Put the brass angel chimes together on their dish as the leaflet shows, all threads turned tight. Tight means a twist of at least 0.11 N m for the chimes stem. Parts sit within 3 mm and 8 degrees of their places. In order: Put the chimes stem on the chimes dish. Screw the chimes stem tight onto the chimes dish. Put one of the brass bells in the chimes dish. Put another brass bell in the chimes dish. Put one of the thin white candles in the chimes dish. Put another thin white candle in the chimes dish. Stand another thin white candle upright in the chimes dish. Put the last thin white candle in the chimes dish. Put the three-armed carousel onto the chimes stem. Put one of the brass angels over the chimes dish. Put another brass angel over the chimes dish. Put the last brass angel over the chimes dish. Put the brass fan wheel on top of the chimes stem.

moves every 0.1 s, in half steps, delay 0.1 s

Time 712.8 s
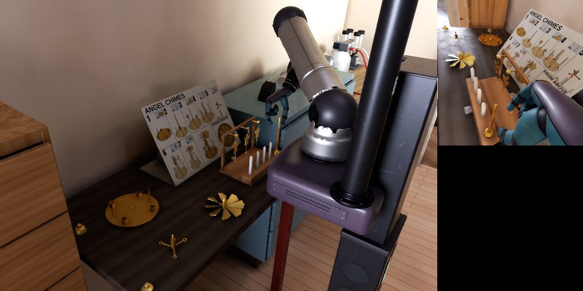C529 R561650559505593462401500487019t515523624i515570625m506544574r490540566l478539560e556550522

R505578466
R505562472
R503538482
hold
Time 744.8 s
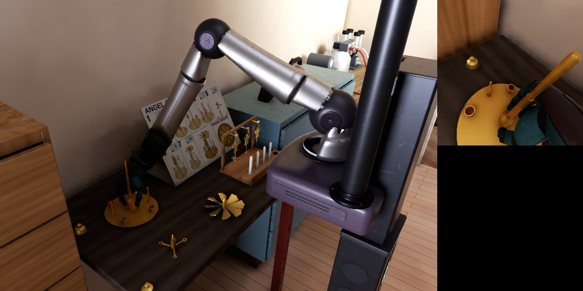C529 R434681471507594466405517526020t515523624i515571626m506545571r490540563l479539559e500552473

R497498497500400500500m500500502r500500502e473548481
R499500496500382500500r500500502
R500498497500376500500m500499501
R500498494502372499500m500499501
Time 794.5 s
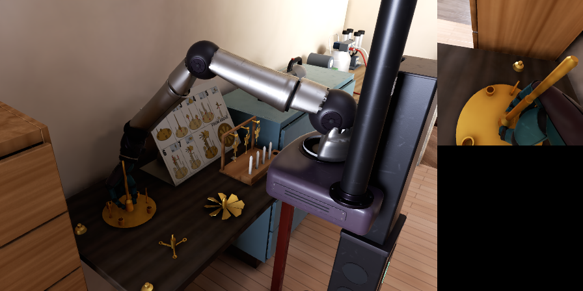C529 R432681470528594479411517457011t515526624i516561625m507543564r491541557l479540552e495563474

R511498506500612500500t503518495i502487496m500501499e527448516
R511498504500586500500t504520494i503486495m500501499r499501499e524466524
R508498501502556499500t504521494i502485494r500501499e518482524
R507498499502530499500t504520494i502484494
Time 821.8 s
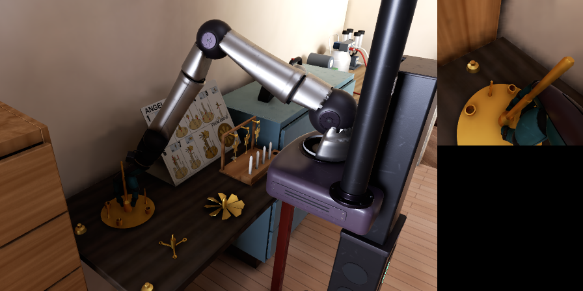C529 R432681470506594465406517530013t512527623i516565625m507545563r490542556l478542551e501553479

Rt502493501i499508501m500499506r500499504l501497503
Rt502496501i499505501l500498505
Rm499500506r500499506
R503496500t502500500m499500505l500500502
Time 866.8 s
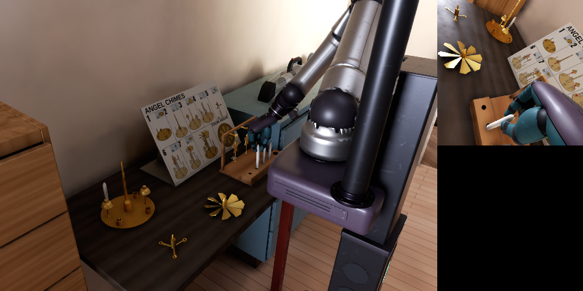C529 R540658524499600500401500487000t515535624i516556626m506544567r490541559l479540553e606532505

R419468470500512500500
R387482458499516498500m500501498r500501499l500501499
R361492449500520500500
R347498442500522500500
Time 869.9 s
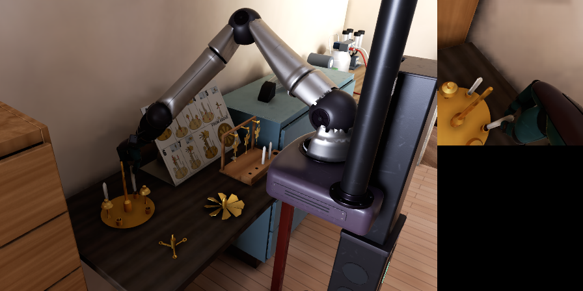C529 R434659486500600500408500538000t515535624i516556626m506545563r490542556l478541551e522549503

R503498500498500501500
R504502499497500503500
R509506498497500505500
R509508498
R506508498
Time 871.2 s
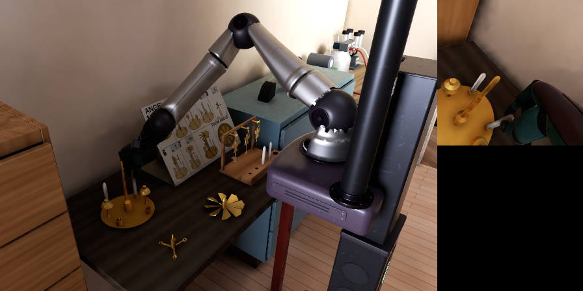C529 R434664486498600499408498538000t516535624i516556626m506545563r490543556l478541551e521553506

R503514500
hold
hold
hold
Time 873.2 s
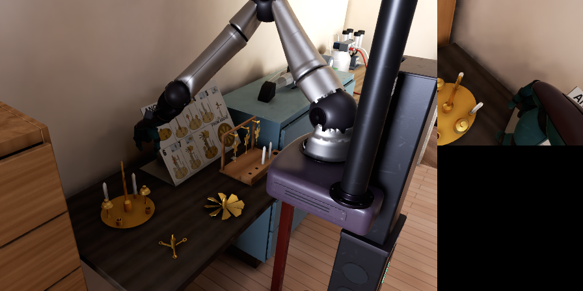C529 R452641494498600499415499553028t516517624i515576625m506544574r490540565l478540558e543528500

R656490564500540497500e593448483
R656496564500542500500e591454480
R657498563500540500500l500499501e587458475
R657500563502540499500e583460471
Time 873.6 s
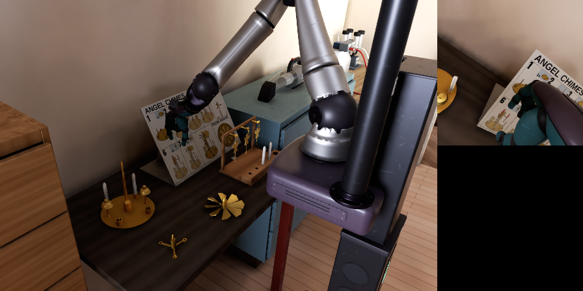C529 R473639503499600499427500568028t516517624i515576625m506544574r490541566l479540559e554521498

R657500563500540497500e580464468
R654500562500542497500e578468465
R654500562499542498500
R654502562500542500500
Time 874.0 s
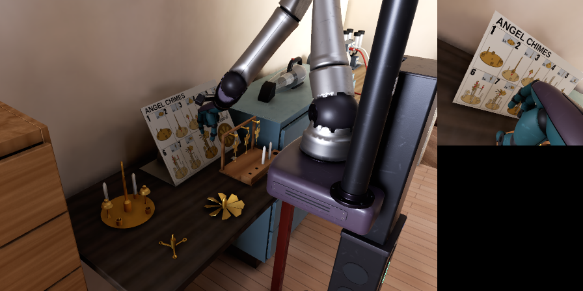C529 R500638514499600500446500584028t516517624i515576625m506544574r490540566l479539560e571514492

R656508561502540499500
R653518561502540499500e566496488
R647538558500538497500e569518522
R638558556500536497500
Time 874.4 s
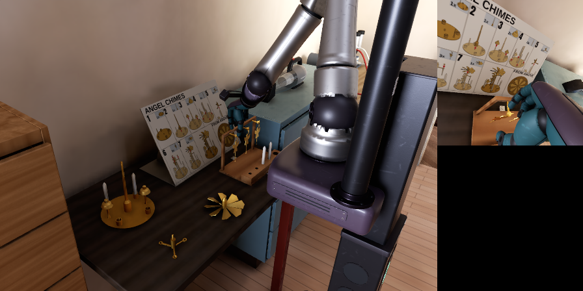C529 R524640524499600500466500594028t516517624i515576625m506544574r490540566l479539560e582513489

R619574546499530498500
R596580538500526500500
R570572526502518499500
R550558518502514499500
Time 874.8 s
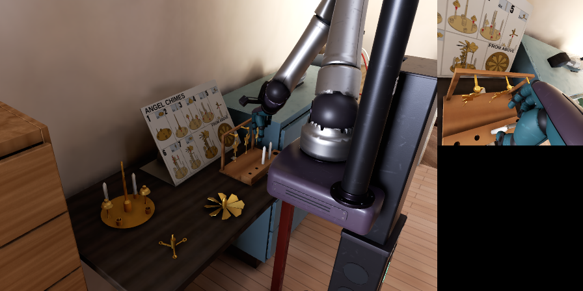C529 R541650531500600499481501598028t516517624i515576625m506544574r490540566l479539560e590520498

R529536509
R514518504
hold
hold
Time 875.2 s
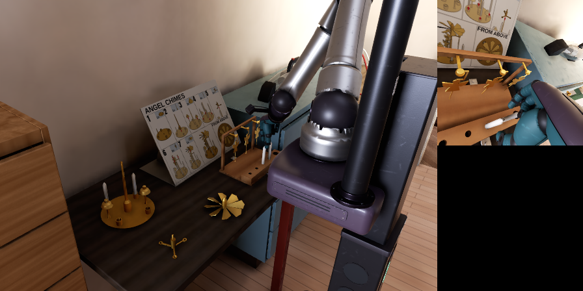C529 R547657534500600500487500599028t516517624i515576625m506544574r490540566l479539560e594527505

hold
hold
hold
R499500498
hold
hold
R500500497
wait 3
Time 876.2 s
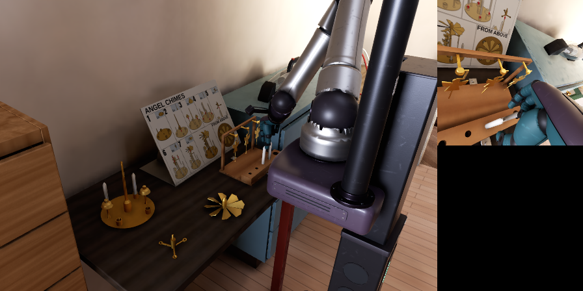C529 R547658533500600500487500599028t516517624i515576625m506544574r490540566l479539560e594528505

R499508498t500505500i500495500
R499518498e511526519
R499528498i500495500e513538531
R500534500t500504500i500495500e514544535
R502534499t499504500i499495500e509542535
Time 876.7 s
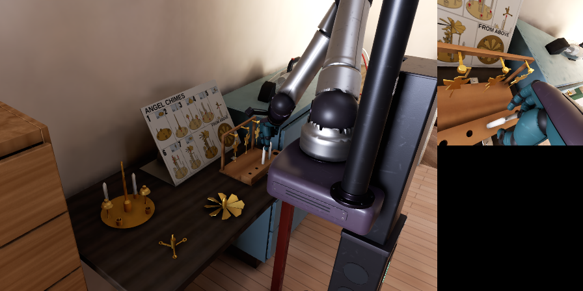C529 R547660533500600500487500599021t516521624i515572625m506544574r490540566l479539560e595531508

R500530497t499504500i499495500e506538529
R500520497t499504500i500494500e503526519
Rt500504500i501494500e501514510
Rt500505500i501494500
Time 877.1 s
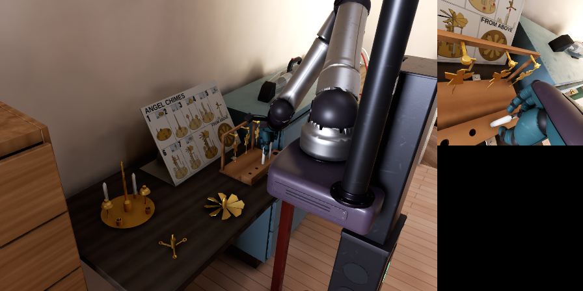C529 R547665533500600500487500599014t515526624i515566626m506544574r490540566l479539560e597537513

Rt500505500i500494500
Rt500505500i500494500
Rt500505500i501494500
Rt500505500i501494500
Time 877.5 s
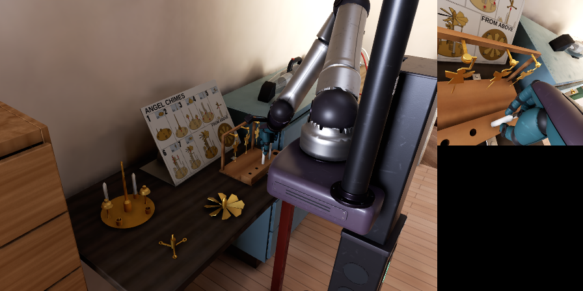C529 R547665533500600500487500599005t515531624i516558626m506544574r490540566l479539560e597537513

Rt500501500
Rt501505498i501494497m500500499r500500499l500500499
Rt501509497i502490496m500500497r500500497l500500498
Rt502513496i502489495l501500497
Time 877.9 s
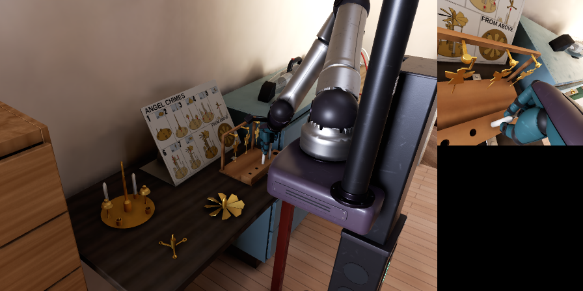C529 R547665533500600500487500599002t515532625i516555626m506544574r490540566l479539560e597537513

Rt501512496m500500497r500500497
R502496499i501488496m500500497r500500497l501501497
R502480499t501512497m500500497
R500460497m500500497r500500497l500500498
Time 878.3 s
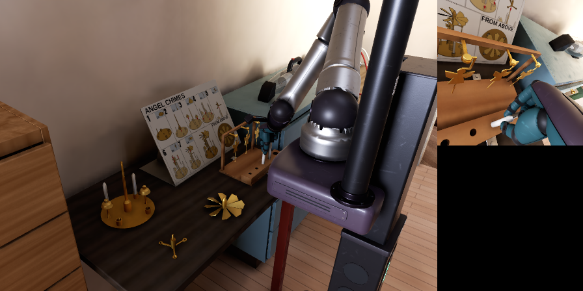C529 R547665533500600500487500599000t515534624i516555626m506544570r491540562l479539556e597537513

R500440497m500500497r499500497l500500498
R499432496
R487430488t502512496m500500497r500501497l500501498
R466432476
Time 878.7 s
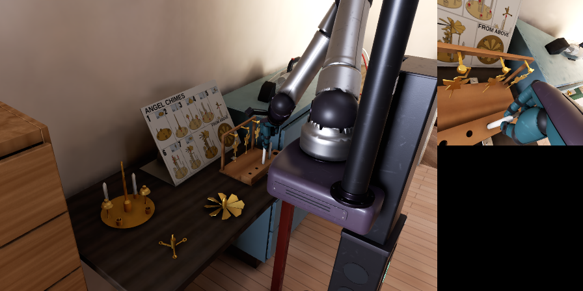C529 R547658533500600500487500599000t515534624i516555626m507544566r490540559l479540554e595528506

R437434457e441438438
R408436437i502488495m500501498r500501499l500501499e425444441
R389434424e416448440
R379434414e415454438
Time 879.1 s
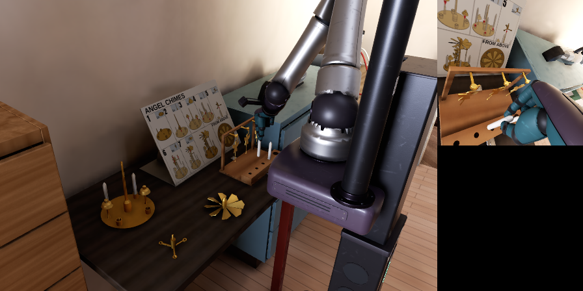C529 R537646527500600500487500599000t515534624i516555626m507545564r490542557l478541552e583516494

R373438408r499501499l500501499e420464447
R371444405e426478463
R367454404e424494486
R367464404e419510507
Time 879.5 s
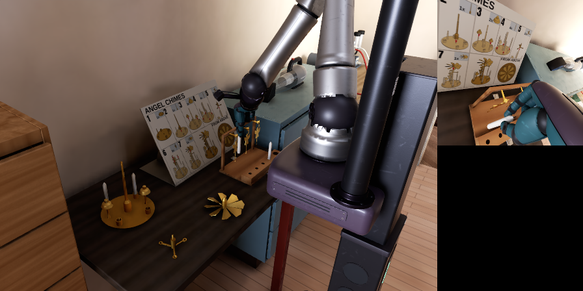C529 R519637515500600501487499599001t515534624i516555626m507545563r490542556l478542551e573512488

R364476401e405526524
R364486401e391538530
R363494402e380548529
R363498402e372554520
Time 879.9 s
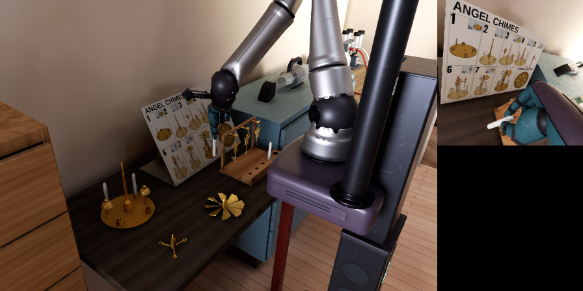C529 R497633500500600500487500599001t515534624i516555626m507545563r490543556l478542551e559514490

R363500402e371558506
R363500402e370560493
R363500402e372562481
R363500402e376564470
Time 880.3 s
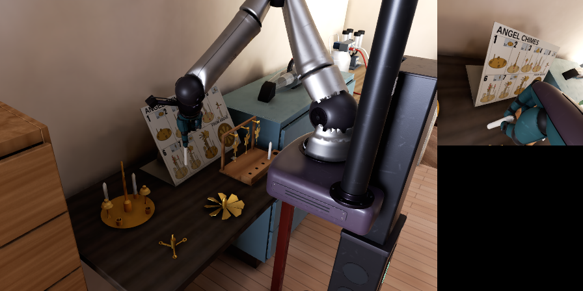C529 R475633485500600500487500599001t515534624i516555626m507545563r490543556l478542551e539523492

R363500402
R364500403
R365506405
R369518407
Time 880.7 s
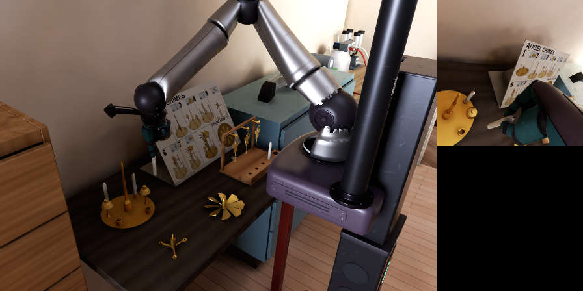C529 R450633468501600500487500599001t515534624i516555626m507545563r490543556l478542551e515536483

R384552418
R407586432
R438612456
R466618476
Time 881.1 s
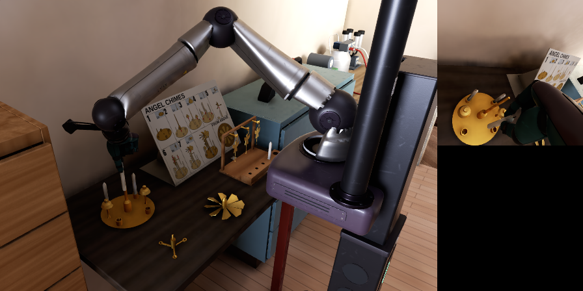C529 R433639456501600500487500599001t515534624i516555626m507545563r490543556l478542551e503547475

R488602492t503511497
R499578498
R503548500
hold
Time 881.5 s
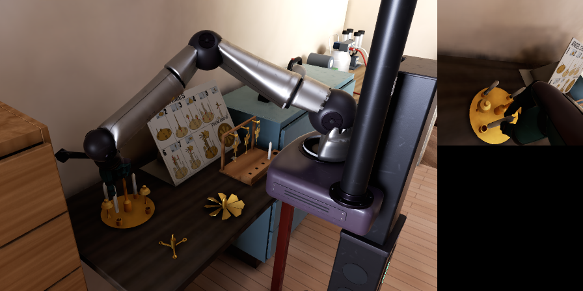C529 R429656453501600500487500599001t515534624i516555626m507545563r490543556l478542551e496559471

hold
hold
hold
hold
hold
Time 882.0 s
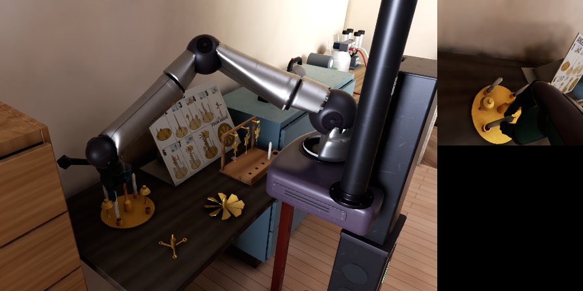C529 R429659453500600500487500599001t516534624i516555625m507545563r490543556l478542551e495561471

R504498502
hold
hold
R504498502
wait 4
R503500500497500503500
R504502502493500504500
R504504502490500504500
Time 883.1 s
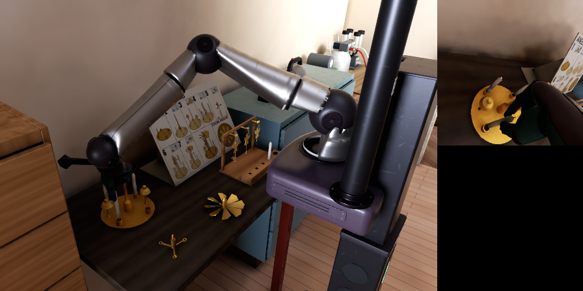C529 R429659453500600500487500599001t516534624i516555625m507545563r490543556l478542551e495560471

R504504502490500504500
R503504500
R503506500
R503508500
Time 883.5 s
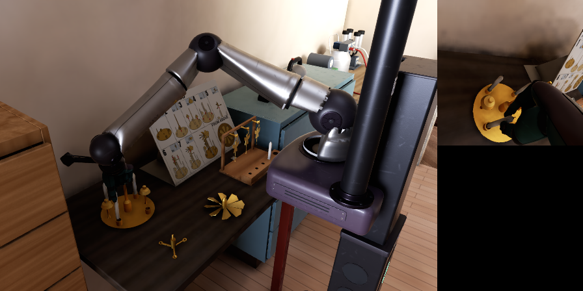C529 R429660453498600495487505599001t516534624i516555625m507545563r490543556l478542551e496560474

R503512500
R503512500t501512496i502489496
R503514500
R503514500
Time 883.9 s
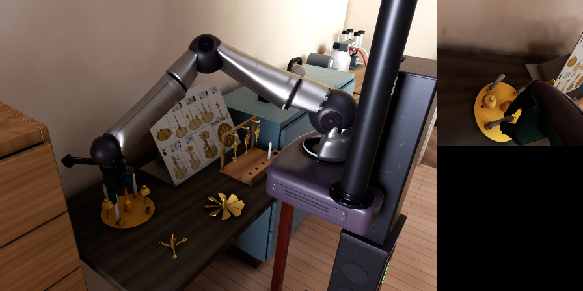C529 R429662453498600494487505599001t515534624i516555626m507545563r490543556l478542551e496561474

R503496500
hold
hold
R503496500
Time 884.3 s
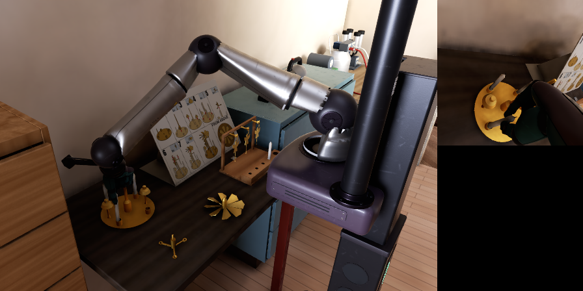C529 R429662453498600494487505599000t515534624i516555626m507545563r490543556l478542551e496561474

hold
hold
R503492500
R503486500
R503480500
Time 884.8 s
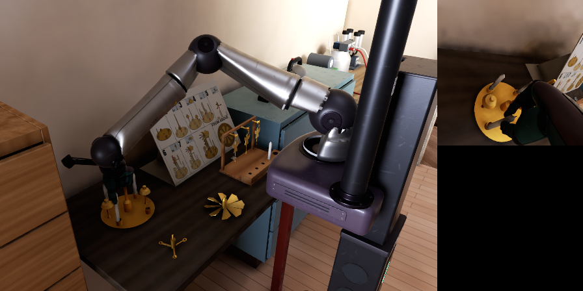C529 R429662453498600494487505599000t515534624i516555626m507545563r490543556l478542551e496561474

R503480500
hold
R503492500
hold
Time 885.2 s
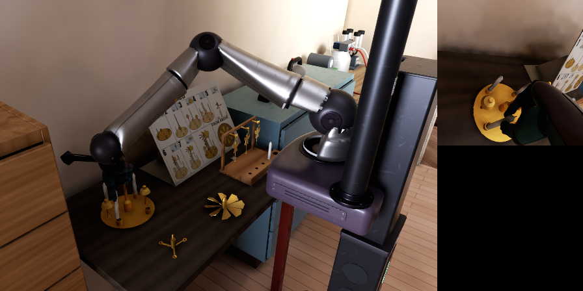C529 R429659453498600495487505599000t515534624i516555626m507545563r490543556l478542551e497560474

hold
hold
R503498500500500503500
R503502500
R504504502500500506500
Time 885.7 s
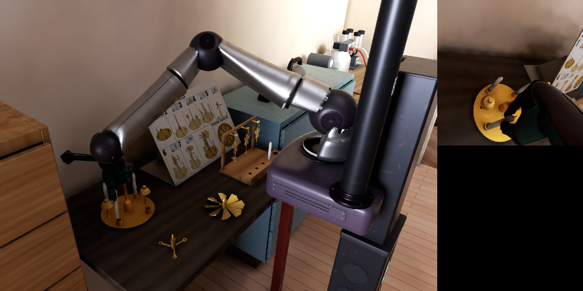C529 R429659453497600494487505599000t515534624i516555626m507545563r490543556l478542551e497559474

R504506502500500506500
R504506502500500506500
R501504502
R501506502
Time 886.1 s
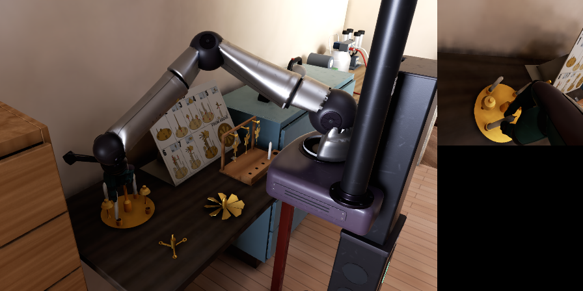C529 R429660453495600494487505599000t515534624i516555626m507545563r490543556l478542551e497559474

R503510500
R503512500
R503514500
R503514500
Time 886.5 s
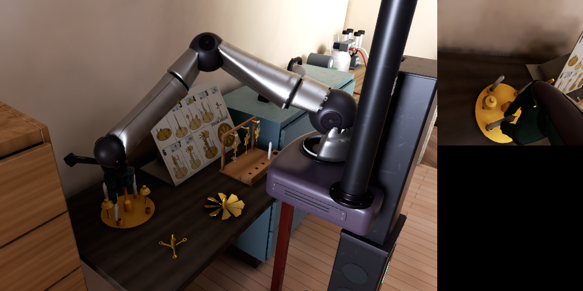C529 R429662453494600494487505599000t515534624i516555626m507545563r490543556l478542551e497560474

R503514500
R503498500
hold
hold
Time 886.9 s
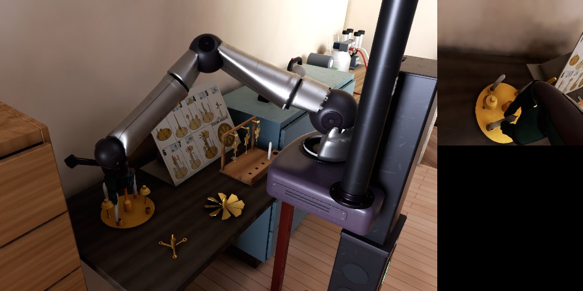C529 R429663453494600494487505599000t515535624i516555626m507545563r490543556l478542551e496561474

hold
hold
R503496500
R503494500
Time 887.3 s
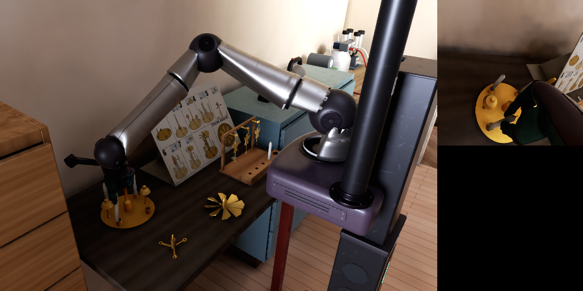C529 R429663453494600494487505599000t515535624i516555626m507545563r490543556l478542551e496561474

R503486500
R503482500
R503478500
R503480500t503511497
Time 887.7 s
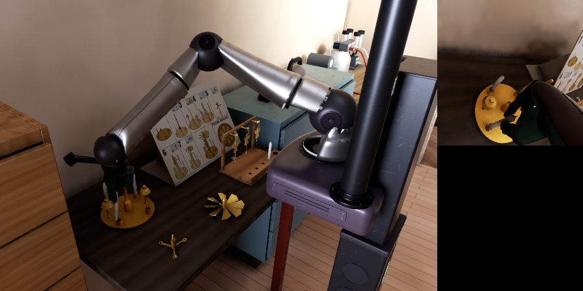C529 R429661453494600494487505599000t515535624i516555626m507545563r490543556l478542551e497560474

hold
hold
R503496500
hold
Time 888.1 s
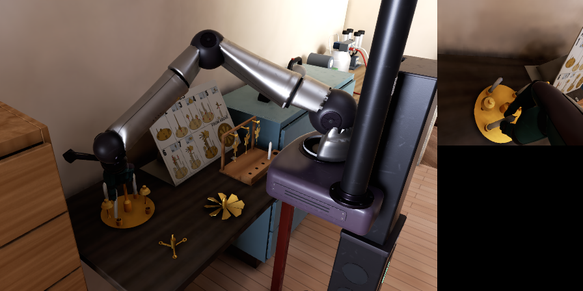C529 R429659453494600494487505599000t516534624i516555626m507545563r490543556l478542551e497558475

hold
R503500500
R503504500
R502508499
R502510499
R502508499
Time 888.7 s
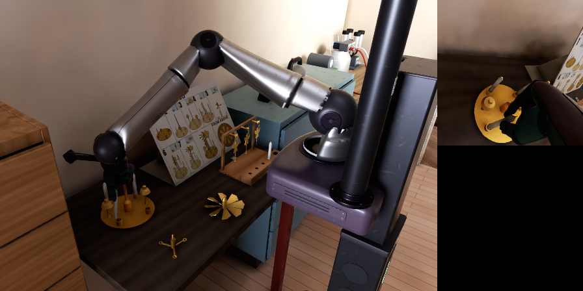C529 R429660453494600494487505599000t516534624i516555626m507545563r490543556l478542551e497559475

R503510500
R503512500
R503514500
R503514500
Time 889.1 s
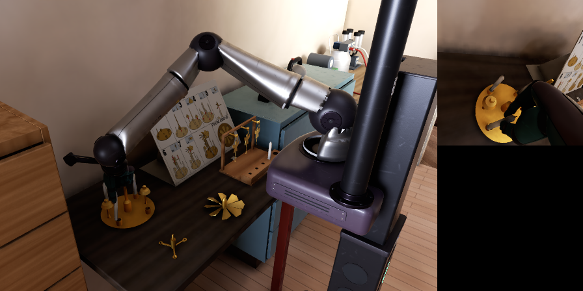C529 R429662453494600494487505599000t516534624i516555626m507545563r490543556l478542551e496560474

R503514500
R503498500
hold
Rt501512496
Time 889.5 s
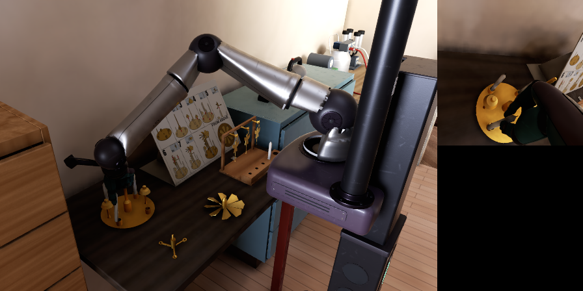C529 R429663453494600494487505599000t516534624i516554625m507545563r490543556l478542551e496561474

hold
hold
hold
R503490500
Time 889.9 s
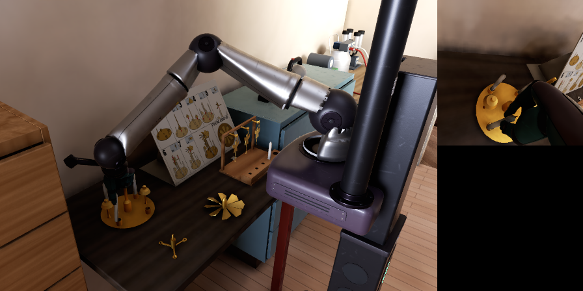C529 R429663453494600494487505599000t516535624i516554626m507545563r490543556l478542551e496561474

R503484500
R503478500
R503476500
hold
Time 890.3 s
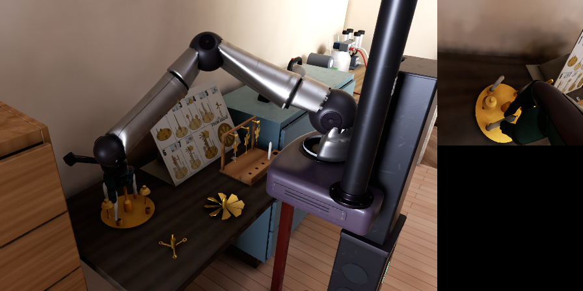C529 R429660453494600494487505599000t516535624i516555626m507545563r490543556l478542551e497559474

hold
hold
hold
hold
R503502503t500511497
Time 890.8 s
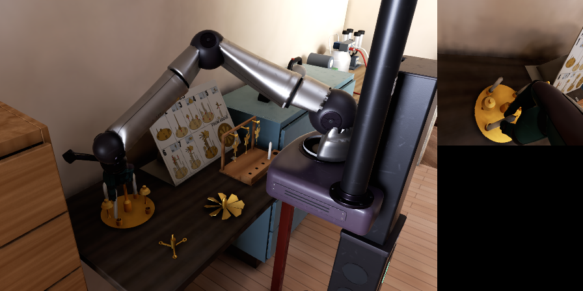C529 R429659453494600494487505599000t516535624i516555626m507545563r490543556l478542551e497558474

R503506503500500503500
R503508503
R503508500
R503510500
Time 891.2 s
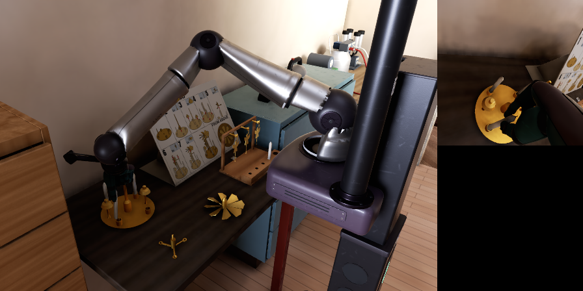C529 R429660453494600494486505599000t515534624i516554626m507545563r490543556l478542551e497559475

R504512499
R503512500
R503514500
R503514500
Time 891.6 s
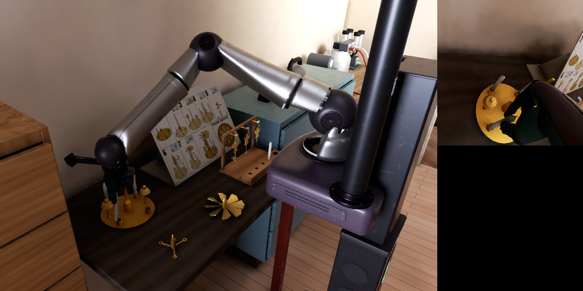C529 R429662453493600494487505599000t515534624i516554626m507545563r490543556l478542551e497560474

R503514500
R503498500
hold
hold
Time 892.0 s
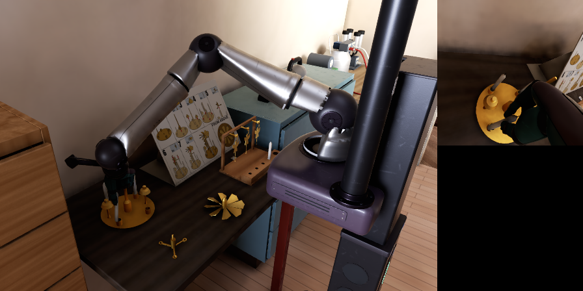C529 R429663453493600494487505599000t515535624i516554625m507545563r490543556l478542551e496561474

hold
hold
hold
R503498500t502508498i501493498
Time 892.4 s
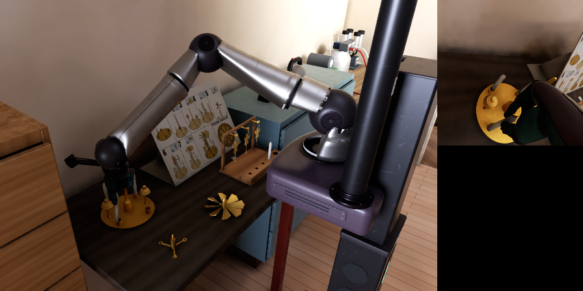C529 R429663453493600494487505599000t515535624i516554625m507545563r490543556l478542551e496561474

R503502500t502505499i500496499m500500501r500500501l501499501
R503508500m500499502r500500502l501499502
R503512500i501494498m500499503
R503516500t501506498i501493498r500500502
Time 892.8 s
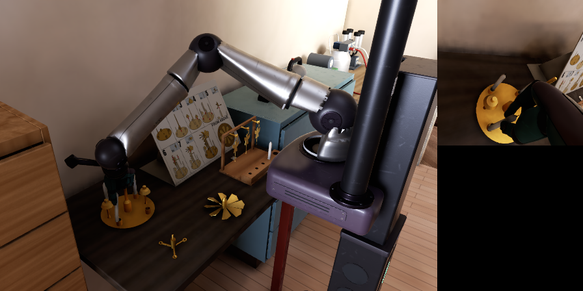C529 R429663453493600494487505599000t516536624i516554626m507544564r490542557l479541552e496561474

R503514500t499505498i501494498m500500501r500500501
R503510500t499498501i500502501m500500502r500499502l500499502
Rt499501501i500500501m500500508r500498508l500498507
Rt499502501r500498507
